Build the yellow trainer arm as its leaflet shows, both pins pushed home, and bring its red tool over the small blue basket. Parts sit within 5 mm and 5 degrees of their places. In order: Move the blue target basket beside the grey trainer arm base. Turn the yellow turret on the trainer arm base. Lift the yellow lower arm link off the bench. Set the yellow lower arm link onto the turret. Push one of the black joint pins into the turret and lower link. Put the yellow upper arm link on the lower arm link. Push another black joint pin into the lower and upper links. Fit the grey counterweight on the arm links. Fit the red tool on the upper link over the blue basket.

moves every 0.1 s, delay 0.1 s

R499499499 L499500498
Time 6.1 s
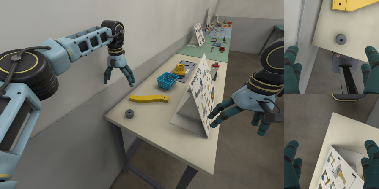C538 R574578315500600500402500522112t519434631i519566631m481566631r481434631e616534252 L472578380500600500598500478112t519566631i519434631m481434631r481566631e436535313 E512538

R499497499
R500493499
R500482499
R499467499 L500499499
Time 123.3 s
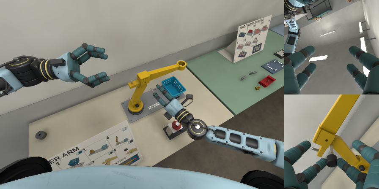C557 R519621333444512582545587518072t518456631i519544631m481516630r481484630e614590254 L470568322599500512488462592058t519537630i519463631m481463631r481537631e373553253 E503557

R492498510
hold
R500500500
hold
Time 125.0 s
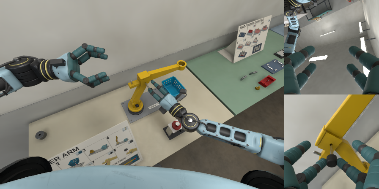C557 R514620338442508581545586523072t518456631i519544631m481516630r481484630e610593258 L470568322599500512488462592058t519537630i519463631m481463631r481537631e373553253 E503557

R498499504
R498499504
R498499504
R498499504
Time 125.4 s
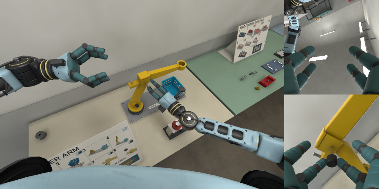C557 R514620340442508581545586524072t518456631i519544631m481516630r481484630e609594259 L470568322599500512488462592058t519537630i519463631m481463631r481537631e373553253 E503557

R498500504
R498500504
R498500504
R498499505
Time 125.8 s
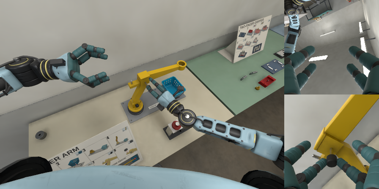C557 R512620342442508581545586524072t518456631i519544631m481516630r481484630e608595261 L470568322599500512488462592058t519537630i519463631m481463631r481537631e373553253 E503557

R498499505
R498499505
R498499504
R498499504
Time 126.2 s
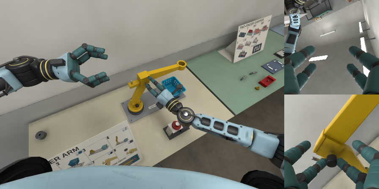C557 R511620345442508581545586524072t518456631i519544631m481516630r481484630e607595262 L470568322599500512488462592058t519537630i519463631m481463631r481537631e373553253 E503557

R498499504
R498499504
R498499504
R498500504
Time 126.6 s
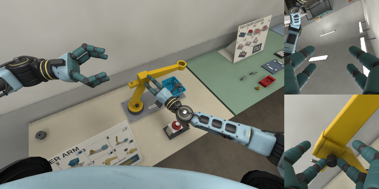C557 R511620346442508581545586524072t518456631i519544631m481516630r481484630e606595263 L470568322599500512488462592058t519537630i519463631m481463631r481537631e374553253 E503557

R498500504
R498499504
R498499504
R498500503
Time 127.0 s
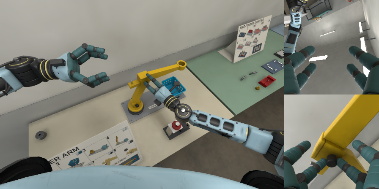C557 R509620348442508581545586524072t518456631i519544631m481516630r481484630e604596265 L470568322599500512488462592058t519537630i519463631m481463631r481537631e374553253 E503557

hold
R500499500
hold
hold
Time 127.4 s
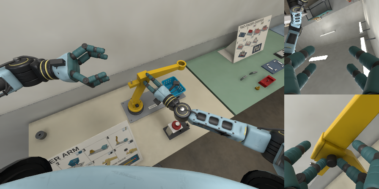C557 R509620349442508581545586524072t518456631i519544631m481516630r481484630e604596265 L470568322599500512488462592058t519537630i519463631m481463631r481537631e373553253 E503557

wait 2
Rm500509500r500491500
Rm500508499r500492499
Rr500494498
Rm500509499r500491499
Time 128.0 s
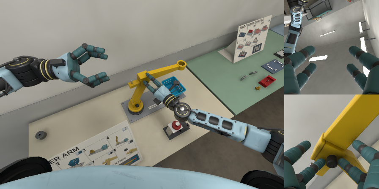C557 R509620349442508581545586524072t518456631i519544631m481522629r481478629e604596265 L470568322599500512488462592058t519537630i519463631m481463631r481537631e373553253 E503557

Rm500512500r500492501
Rm500506502r500494502
Rm500502502r500498502
Rm500498502
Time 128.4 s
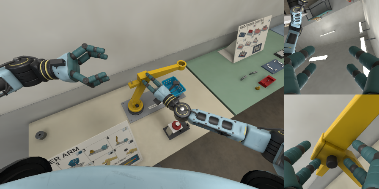C557 R509620349442508581545586524072t518456631i519544631m481530631r481471630e604596265 L470568322599500512488462592058t519537630i519463631m481463631r481537631e373553253 E503557

Rr500501502
hold
Rm500499500r500501502
hold
Rr500501500
R501500499t500499500i500501500m500516500r500482499 L500500499t500502500i500498500m500498500r500502500
R502500497r500479498 L495501499500500502500t500502500
